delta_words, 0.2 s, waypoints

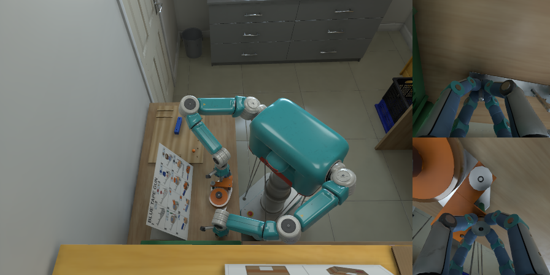R 12 1397 668, 1 100 0, 14 0 99, 19, tips 0 -16 123, 15 0 123, 0 17 123, -17 0 122. L -1 1451 382, 0 100 0, -79 0 61, 1, tips 0 8 123, 8 0 123, 0 -6 123, -6 0 123. Camera 1476, -4 83 55, 100 5 0

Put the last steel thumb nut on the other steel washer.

R right 0 tipaway 1 cw 52 close 15t500507497i489501495m498488495r511501494 L right 0 close 1t500489494i484496490m497512493r511498494
